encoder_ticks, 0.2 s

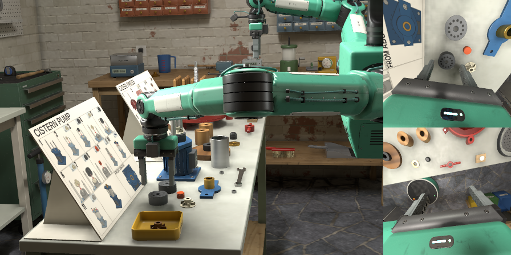R joints 7 115 9 101 -63 100 -167, 431 -545 322, 0 0 -100, 0 -100 0, 110. L joints 101 41 -108 90 -82 79 -43, 650 251 61, 0 1 -100, -100 -1 0, 66. Torso joints 579. Base. Camera 293 1576 521, 19 -96 -23, -98 -18 -4
2123,3352,2147,3192,1336,3183,153,110,3193,2517,816,3067,1111,2945,1555,66,579,0,0,2048

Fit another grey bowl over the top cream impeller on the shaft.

2124,3353,2148,3192,1337,3184,153,110,3199,2518,797,3066,1116,2932,1551,66,578,0,0,2048
